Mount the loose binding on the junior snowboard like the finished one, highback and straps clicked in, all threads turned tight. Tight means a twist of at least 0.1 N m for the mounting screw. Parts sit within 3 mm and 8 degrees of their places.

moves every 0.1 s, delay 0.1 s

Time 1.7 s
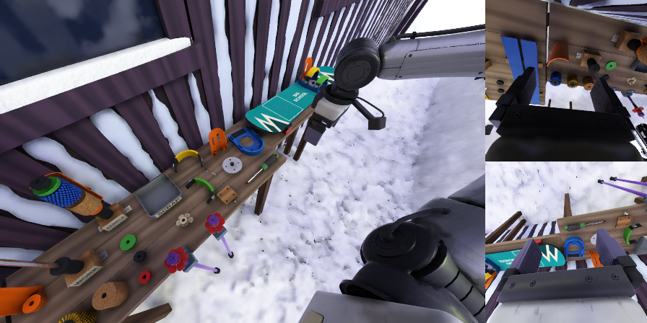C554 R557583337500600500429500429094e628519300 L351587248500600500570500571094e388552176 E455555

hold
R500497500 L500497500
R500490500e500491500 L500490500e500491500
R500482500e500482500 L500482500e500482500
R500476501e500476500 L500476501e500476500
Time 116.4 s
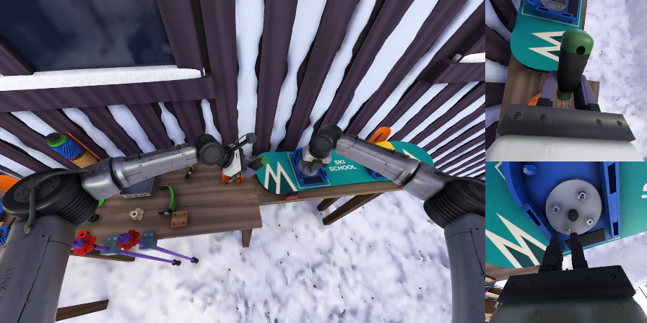C555 R569644343496600498599504485017e621584281 L509622329570571507511500401031e408577283 E494555

R492446498499495514500e511482493
R490444498500495515500e509481495
R488447497500495516500
R481454494500495516500
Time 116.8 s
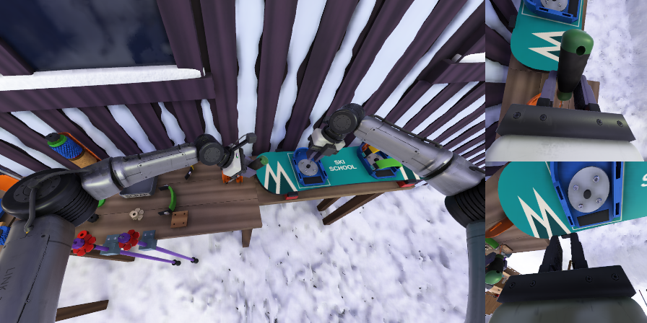C555 R565619342475597497597524491017e625577278 L509622329570571507511500401031e408577283 E494555

R474462492500495516500
R464473490500495517500
R457482488501495517500
R449490484501495518500e493510505
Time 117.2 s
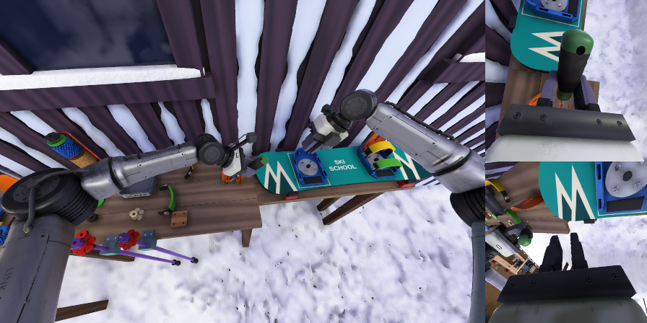C555 R556605340456590496590543497017e626575278 L509621329570571507511500401031e408577283 E494555

R445495483502495518500e491512506
R444498483502495517500e488515508
R447500484501496515500e486516509
R460506489501498510500e486513509
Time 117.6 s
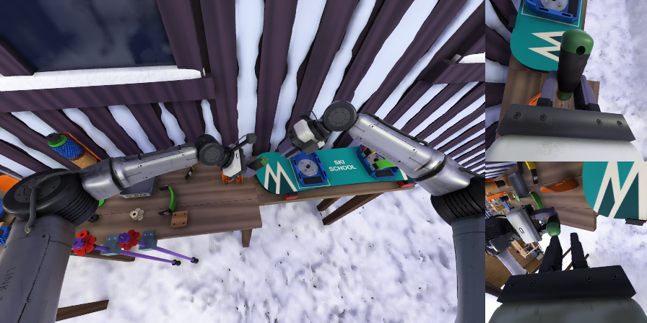C555 R531603332434575493575566506017e622580281 L509622329570571507511500401031e408577283 E494555

R475511495e490510506
R489509499500500501500e495505503
hold
hold
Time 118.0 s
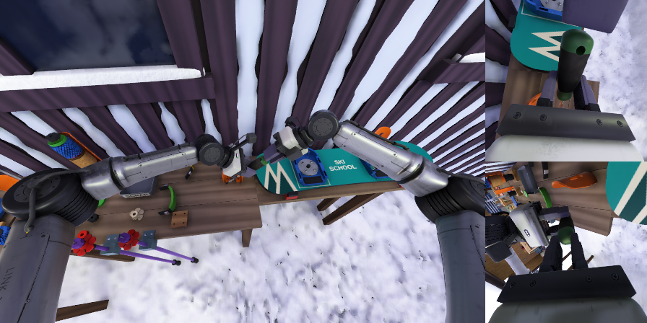C555 R521606330430571493570571507017e618584284 L509622329570571507511500401031e408577283 E494555

hold
R500501500
hold
hold
hold
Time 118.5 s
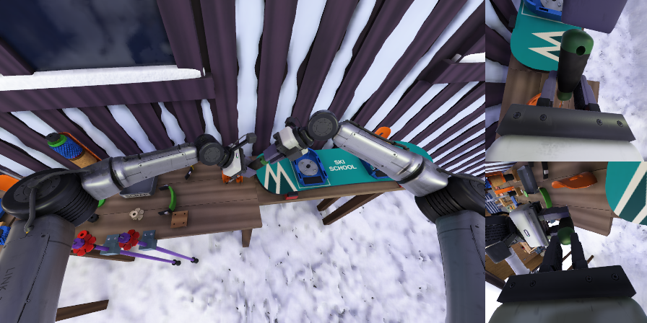C555 R521606330430571493570571507017e618584284 L509622329570571507511500401031e408577283 E494555

R500500500500500500535
hold
hold
hold
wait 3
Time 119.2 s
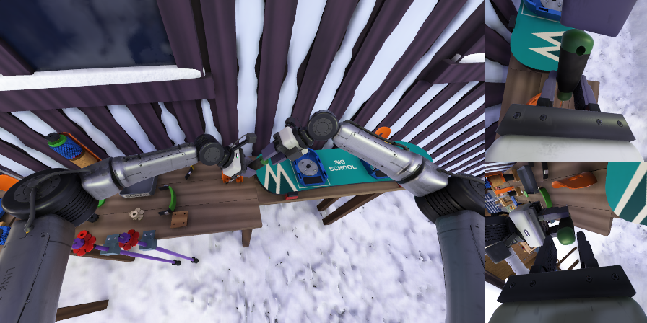C555 R521606330430571493570571507041e618584284 L509622329570571507511500401031e408577283 E494555

hold
R498502500500499501500
R494507501499498501500
R489512500499498501500
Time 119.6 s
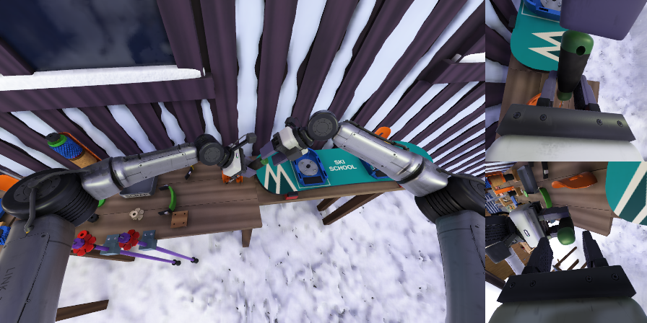C555 R521606330430571493570571507052e618584284 L509622329570571507511500401031e408577283 E494555

R485514499
R485515498
R486514498
R490510499
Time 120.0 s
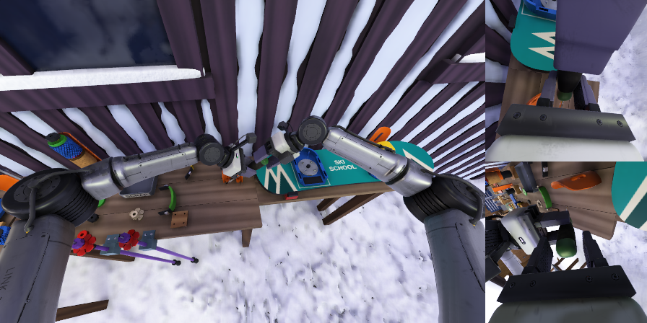C555 R516612330429570491569572508052e614588286 L509622329570571507511500401031e408577283 E494555

R492507499
R496504500
R498502500
hold
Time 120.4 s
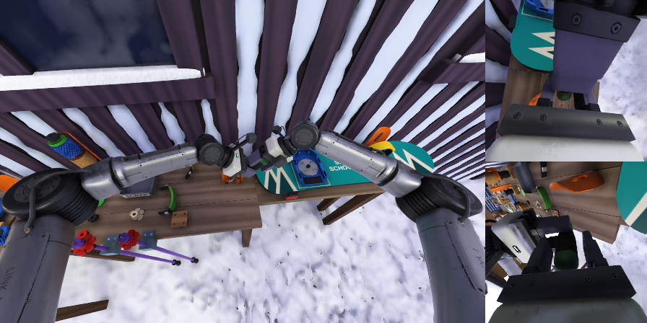C555 R512615329429570491569572508052e612590287 L509622329570571507511500401031e408577283 E494555

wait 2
R500500500500500500460
R500500500500500500460
R501500500500500500460
hold
R500500500500500500460
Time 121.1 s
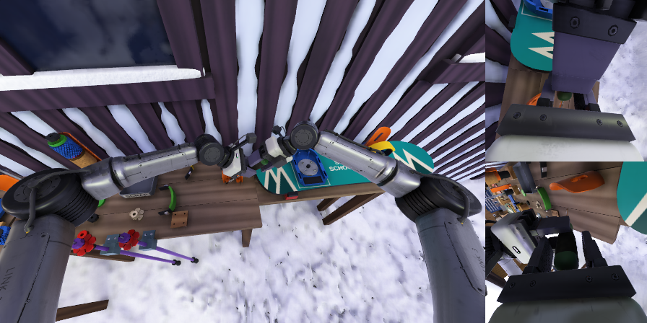C555 R512615329429570491569572508051e612590287 L509622329570571507511500401031e408577283 E494555

R500500500500500500463
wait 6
L500500500500500500519
hold
hold
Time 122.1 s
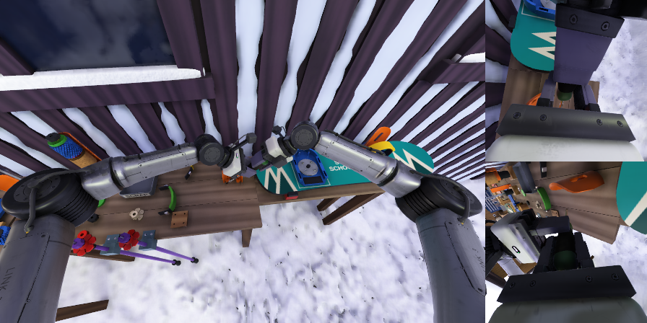C555 R512615329429570491569572508029e612590287 L509622329570571507511500401031e408577283 E494555

hold
hold
hold
R501498500 L499499500
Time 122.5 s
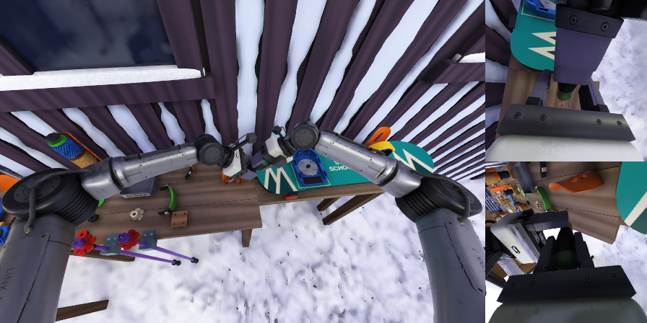C555 R512615329429570491569572508029e612590287 L509622329570571507511500401050e408577283 E494555

R504495501 L497497500
R511490502500500499500 L494494500
R519484505500500498500e509488497 L490490499
R528480510501500494500e511480497 L488488499
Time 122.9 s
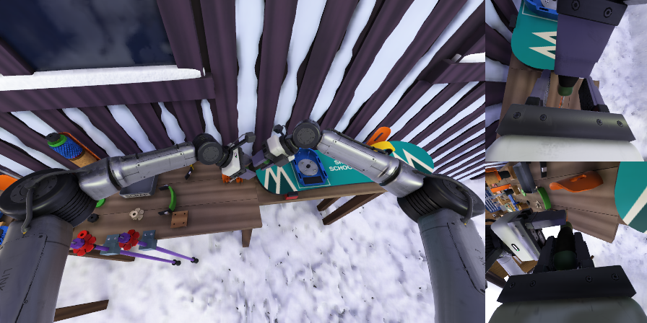C555 R515614330430570491570571508029e613589286 L508621329570571507511500401050e407577283 E494555

R536479516502499487500e509473499 L487487499
R544482521503499482500 L489488499
R548486524504499478500 L492491499
R551492525504499476500 L496495500
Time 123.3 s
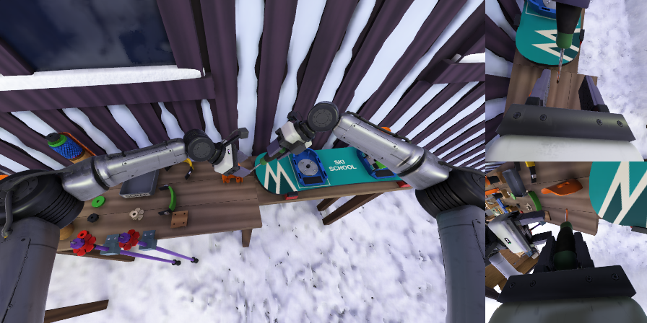C555 R529606335442581492580559510029e616579285 L503616328570571508511500401050e402574281 E494555

R552497526504499475500
R554501527504499475500e497479504 L500500500
R554501527504498475500e497481502
R550502525503498478500e496486502
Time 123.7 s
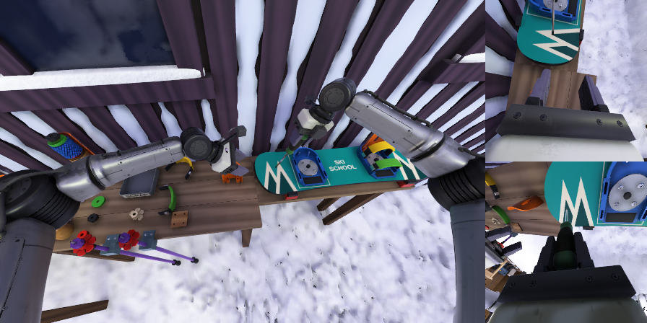C555 R550604346472596496595528514029e616570286 L502614328570571508511500401050e401574280 E494555

R543504522503499481500e496491502
R531508516502499487500e497496502
R515509508
R503509503500500498500
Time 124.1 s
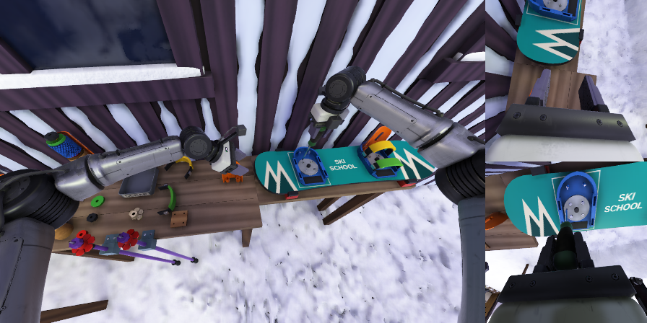C555 R568604355498600500599502516029e615565287 L502614328570571507511500401050e401573280 E494555

R500506500
hold
hold
hold
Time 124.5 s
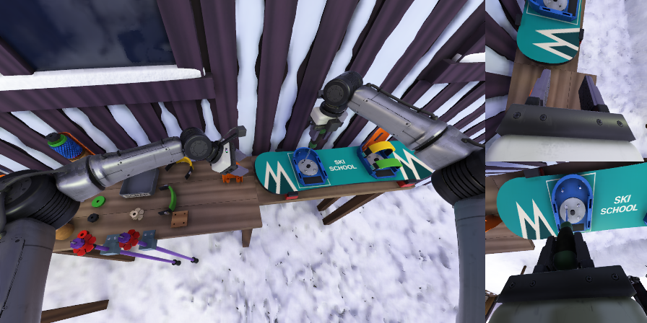C555 R569608355500600500599500516029e615567288 L502614328570571507511500401050e401574280 E494555

hold
hold
hold
R499503501500487500500
R498506501500477500500
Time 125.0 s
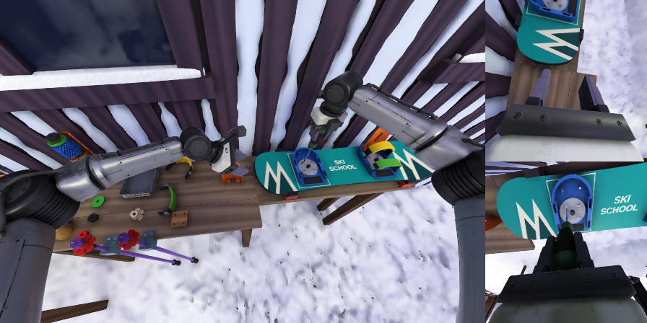C555 R569608355500600500598500517029e615567288 L502614328570571507511500401050e401574280 E494555

R498509501500481500500
R500509500501496500500
R501507500500522500500
R501503501500546500500
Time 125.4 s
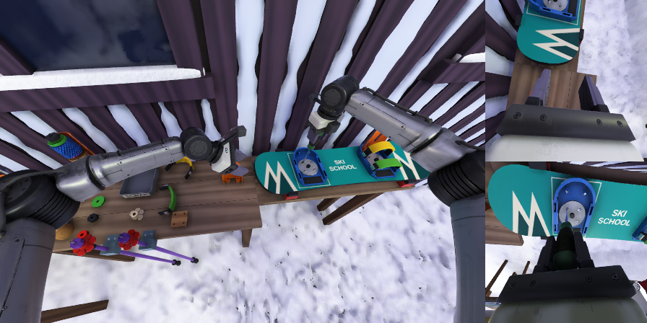C555 R569611355500600500594500534029e614569288 L502614328570571507511500401050e401574280 E494555

R500502501501557499500e500499501
R500502500501560499500
R500502500501560499500
R501502500500560500500e501500500
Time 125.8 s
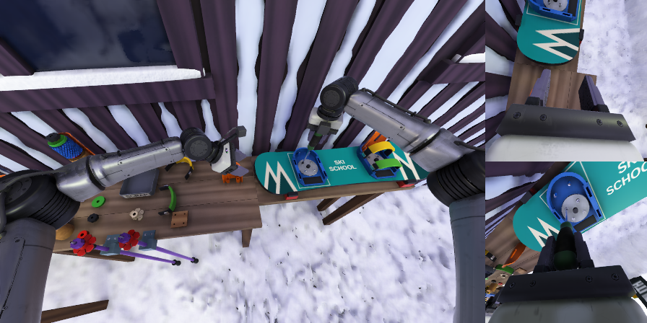C555 R569611356500600500590500456029e614569288 L502614328570571507511500401050e401574280 E494555

R501502500500560500500
R501502500500560500500
R500502499500560500500
R500502499500560500500e501499500
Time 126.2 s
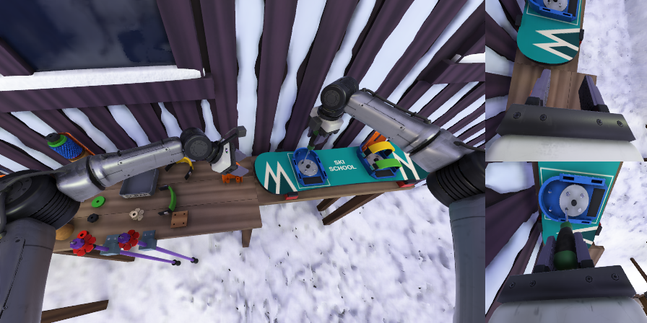C555 R569611356500600500527500404029e614569288 L502615328570571507511500401050e401574280 E494555

R500502499500561500500
R500502500500557500500
R500502500500536500500
R499502500500515500500
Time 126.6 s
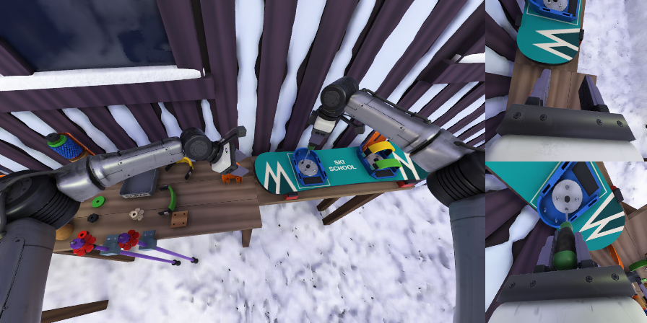C555 R569611356501600500450500414029e614569288 L502614328570571507511500401050e401574280 E494555

hold
hold
R500502499501522501500
R501502500501543501500e503500498
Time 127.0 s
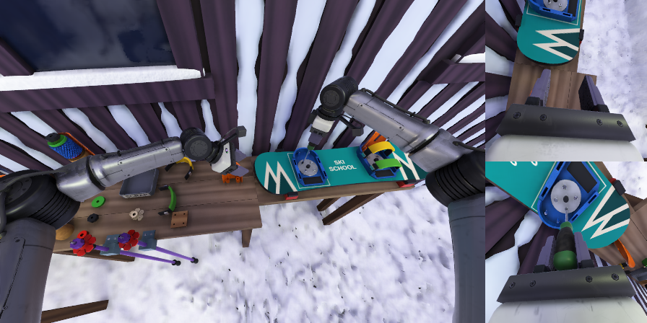C555 R569611356501600500443500418029e614569288 L502614328570571507511500401050e401574280 E494555

R501502500501554501500
R500502500500556500500
R499502500501556500500e501499500
R499502500501556500500
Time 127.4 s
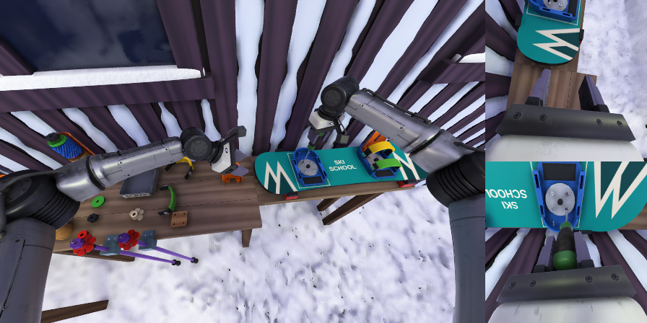C555 R569611355500600499405500470029e614570288 L502614328570571507511500401050e401574280 E494555

R500502500501556501500
R499502500501555501500
R499502500501555500500
R499502500501555500500e501499500
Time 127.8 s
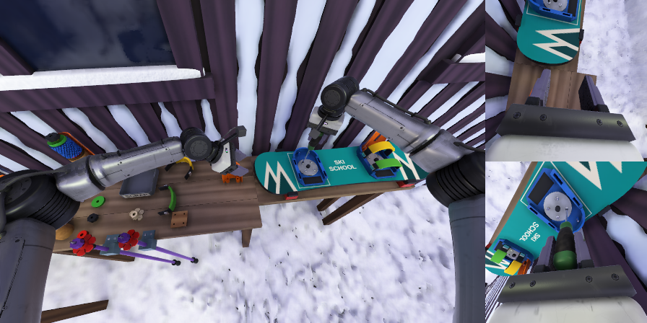C555 R569611355500600499416501555029e614570288 L502614328570571507511500401050e401574280 E494555

R499502500501556500500
R499502500501556500500
R499502500502556500500
R499502501502556500500e501499500
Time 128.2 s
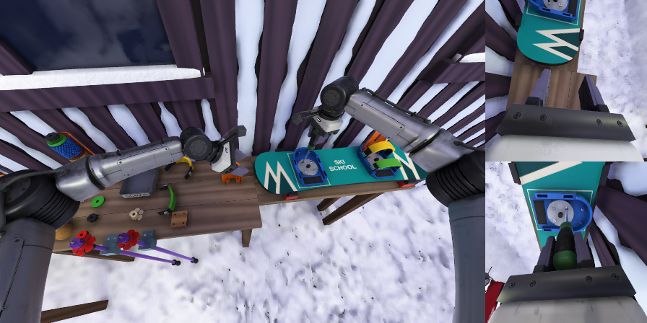C555 R569611355501600499479501598029e614569288 L502614328570571507511500401050e401574280 E494555

R500502501501556500500
R500502501501552500500
R500502501502534500500
R500502500502514500500
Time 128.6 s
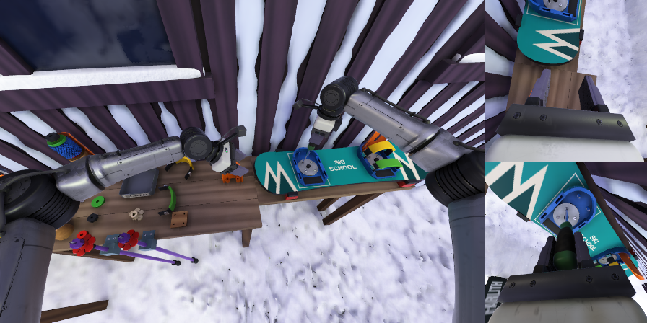C555 R569611355500600499551501586029e614569288 L502614328570571508511500401050e401574280 E494555

hold
R500502501501501500500
hold
hold
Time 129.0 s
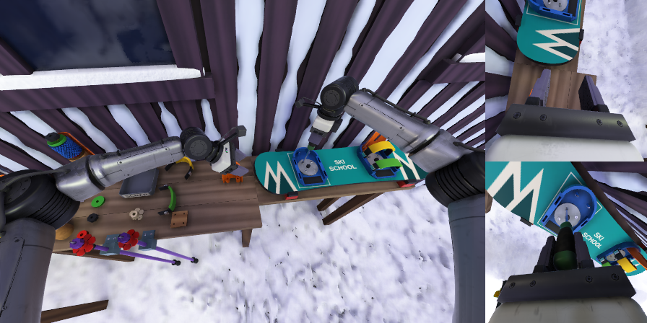C555 R569611355500600499555501583029e614570288 L502614328570571507511500401050e401574280 E494555

R500498500
R500495499501496500500
R500494499501476500500
R501497500500454500500e501497500
R501500500500443500500
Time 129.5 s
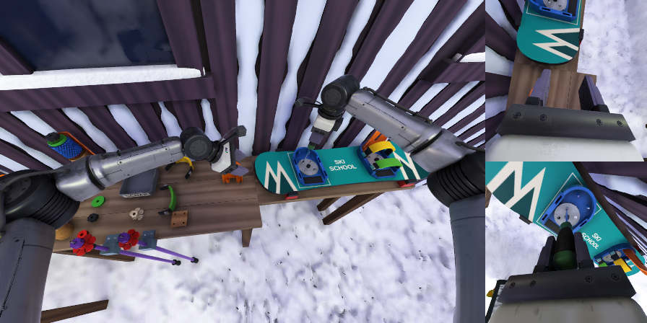C555 R568610355500600500544500590029e614569288 L502614328570571507511500401050e401574280 E494555

R501500500500441500500
R501500500500440500500e500499501
R501500500500440500500
R501499501500440500500
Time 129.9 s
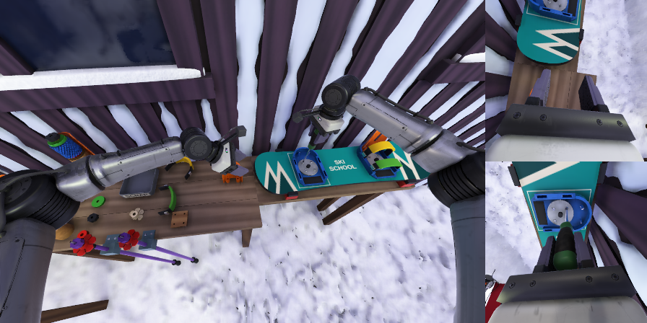C555 R569610355500600500474500596029e615569287 L502614328570571507511500401050e401574280 E494555

R500500501500440500500e500498501
R500500501500440500500
R500500501500440500500
R500500501500440499500
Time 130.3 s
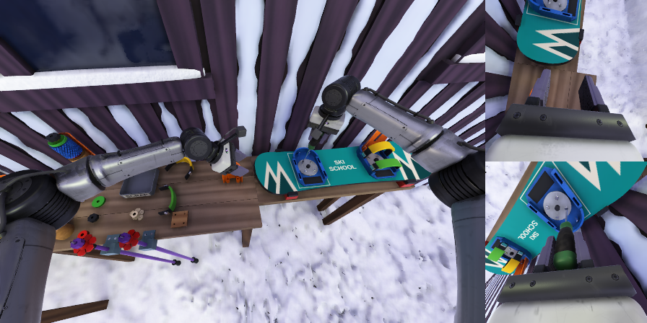C555 R569610355500600500406500533029e615569287 L502615328570571507511500401050e401574280 E494555

R500500501500440499500e499499501
R500500501500440500500
R500499501500440500500
R499499500500441500500e500498501
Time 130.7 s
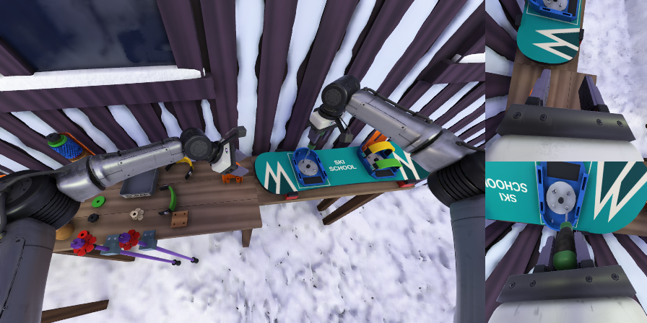C555 R569610356500600500413500450029e614569288 L502615328570571507511500401050e401574280 E494555

R499500500500440500500
R499500500500440500500
R500500501500440499500
R499500500500440499500e500498501
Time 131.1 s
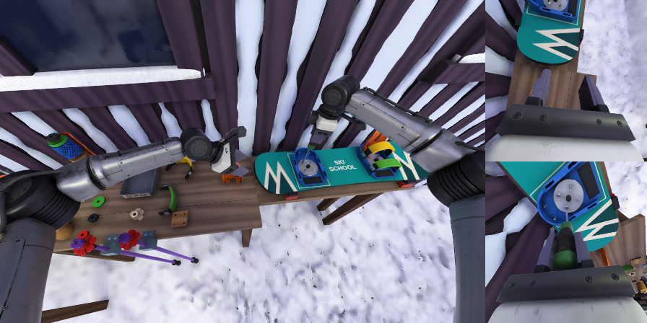C555 R569610356500600500480500402029e614569288 L502615328570571507511500401050e401574280 E494555

R499500500500440500500
R499500500500440500500
R500500500500444500500e501499500
R500503499500463500500
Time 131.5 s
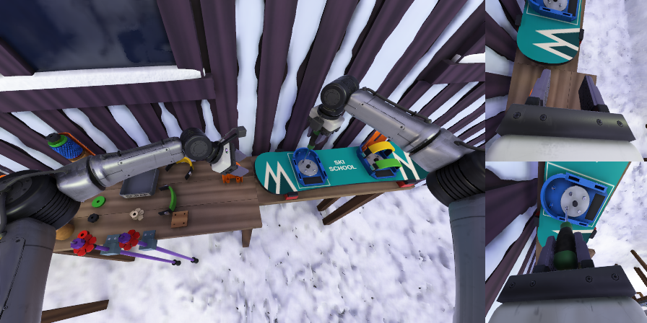C555 R569610356500600500561500421029e614569288 L502615328570571507511500401050e401574280 E494555

R500505500500490500500
R500505500500522500500
R500502501500545500500
R501502501501557500500e501500500
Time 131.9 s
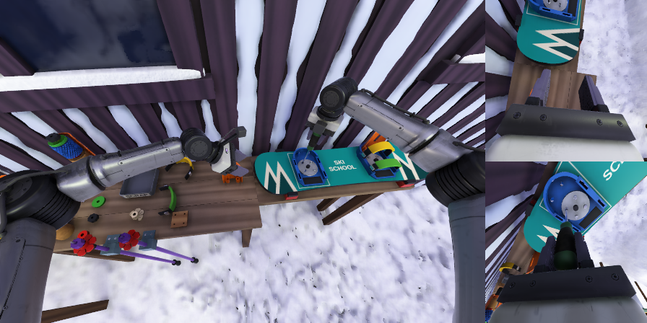C555 R568612356500600500575500434029e614570288 L502615328570571507511500401050e401574280 E494555

R501502500501560500500
R501502500501561500500
R501502500501562500500e501500500
R501502500500562500500
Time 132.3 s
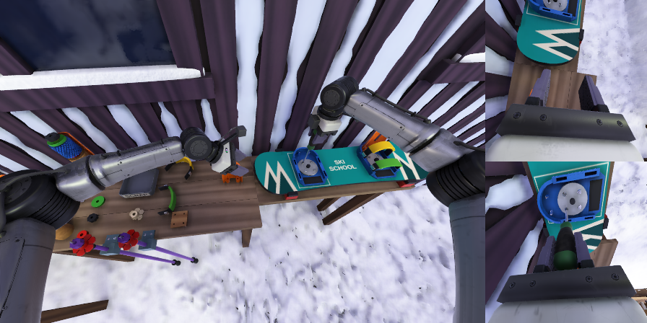C555 R569611356500600500503500400029e614569288 L502614328570571507511500401050e401574280 E494555

R501502500501561500500
R500502499501560500500
R500502499501561500500e502499499
R500502500501561500500
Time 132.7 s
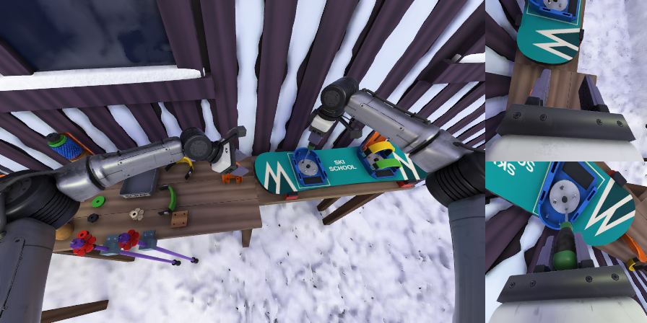C555 R569611356500600500426500432029e614570288 L502614328570571507511500401050e401574280 E494555

R500502500500561501500
R500502500501561500500
R500502499501561500500e502500499
R499502499501560500500
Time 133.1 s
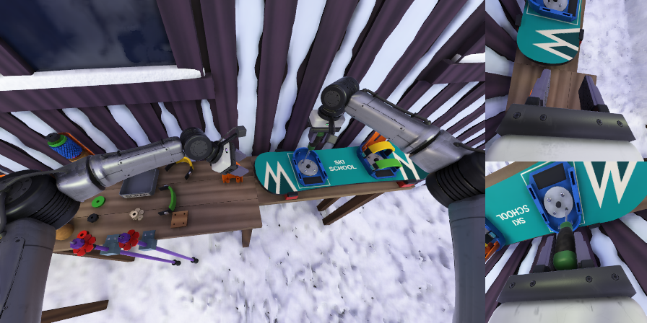C555 R569611355500600499400500501029e614570288 L502614328570571507511500401050e401574280 E494555

R499502500501560500500
R499502500501561500500
R499502500501561500500e502500498
R500502500501561500500
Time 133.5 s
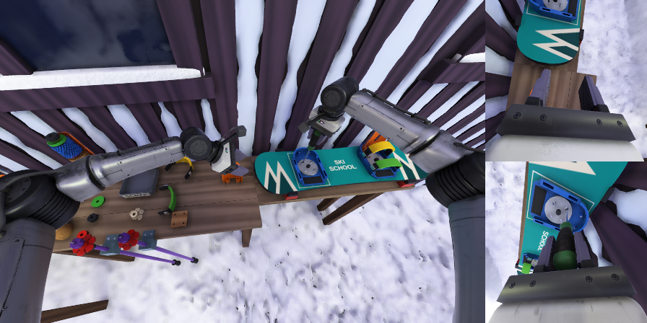C555 R569611355501600499443501582029e614570288 L502614328570571507511500401050e401574280 E494555

R500502500501561500500
R499502500501560500500e500500501
R499502500501557500500
R500502500501537500500
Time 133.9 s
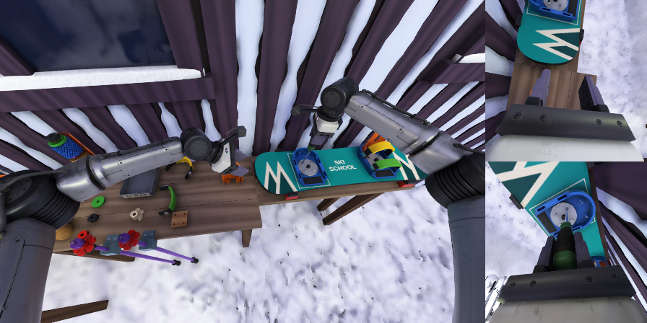C555 R569611355500600500515500599029e614570288 L502614328570571507511500401050e401574280 E494555

R500502500501515500500
hold
hold
R500498501
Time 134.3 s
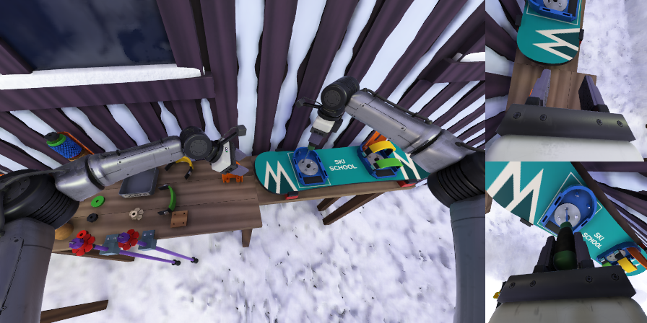C555 R569611355500600500556500583029e615569287 L502614328570571507511500401050e401573280 E494555

R500495500500496500500
R500494500500476500500
R500497500500454500500
R501500500500443500500e500497501
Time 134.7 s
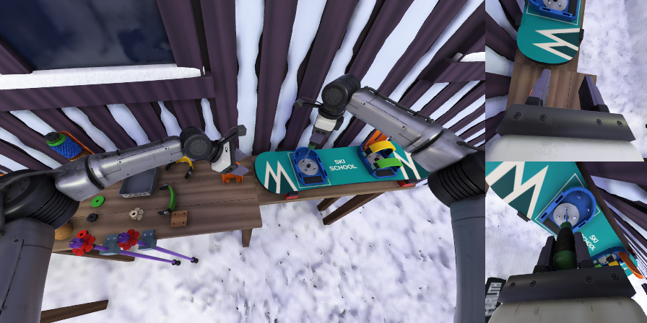C555 R569609355500600500544500590029e615569288 L502614328570571507511500401050e401573280 E494555

R501500500500441500500
R501499500500440500500
R501500501500440500500
R501500501500440500500e500498501
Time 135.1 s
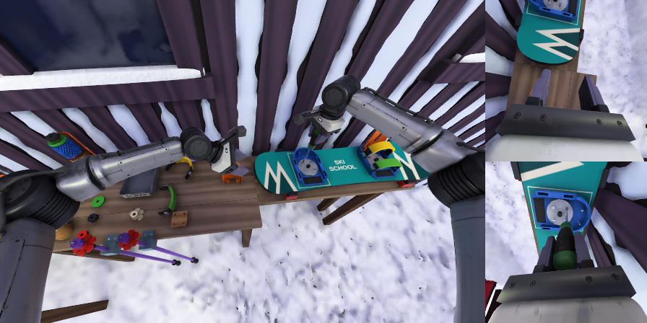C555 R569610355500600500454500589029e615569287 L502614328570571507511500401050e401574280 E494555

R500500501500440500500
R500500501500440500500
R500500501500440500500
R500500500500440500500e500498501
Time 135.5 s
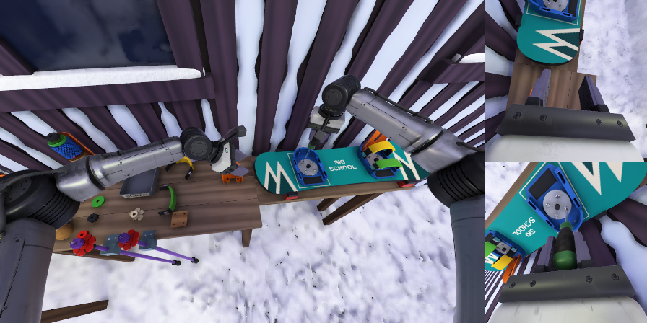C555 R569610355500600500403500523029e615569287 L502614328570571507511500401050e401574280 E494555

R500500500500440500500
R500499501500440500500
R500500501500440500500
R499500501500440499500e499497501
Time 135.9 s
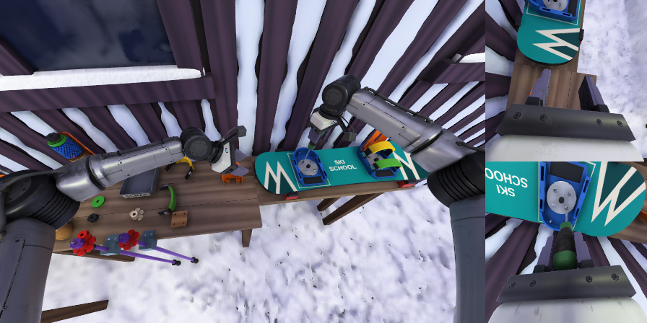C555 R569610355500600500413500451029e614569288 L502614328570571507511500401050e401574280 E494555

R500500501500440499500
R499499501500440500500
R499500500500440501500
R499500500500441500500e501499500
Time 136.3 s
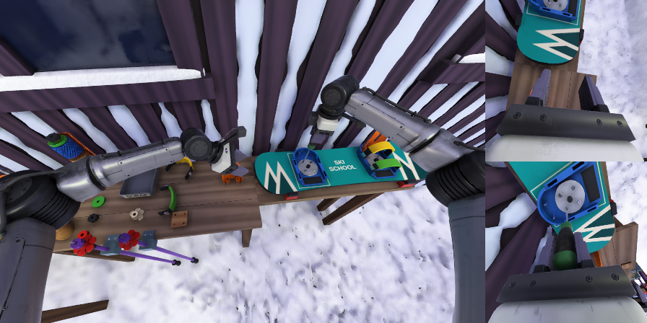C555 R569610356500600500481500402029e614569288 L502615328570571507511500401050e401574280 E494555

R500500500500441500500
R499500500500440500500
R499500500500443500500e501499500
R499503499500463500500
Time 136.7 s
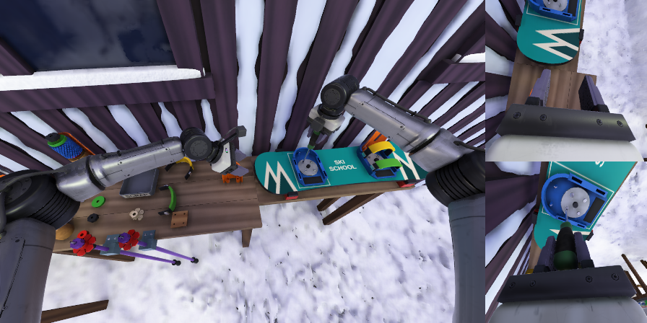C555 R568610356500600500569500428029e614569288 L502614328570571507511500401050e401574280 E494555

R500505500500490500500
R501505500500522500500
R501503501501545500500
R501502500501557500500e502499499
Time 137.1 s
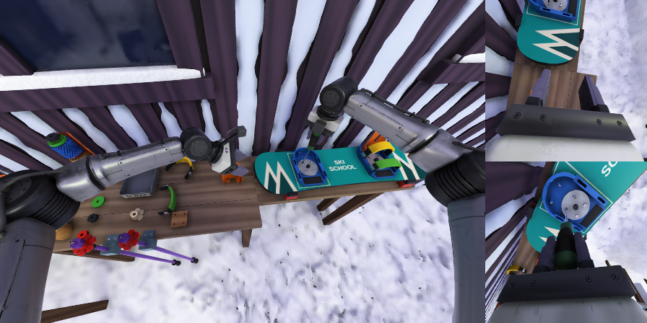C555 R568611356500600500569500428029e614570288 L502614328570571507511500401050e401574280 E494555

R501502500501561500500
R501502500501562500500
R501502500500561500500
R501502500500561500500e502500498
